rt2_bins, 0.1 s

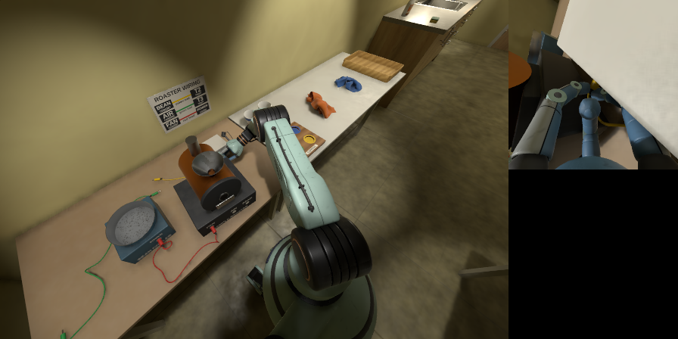R 560 -92 44, 15 87 -48, -7 -47 -88, 12, tips 0 -13 147, 1 4 141, 19 -14 89. Base. Camera 25 160 772, 42 -40 -82, -68 -73 0

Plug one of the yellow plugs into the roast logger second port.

0 128 128 128 128 128 128 219 128 125 130 127 127 128 127 130 133 128 128 128
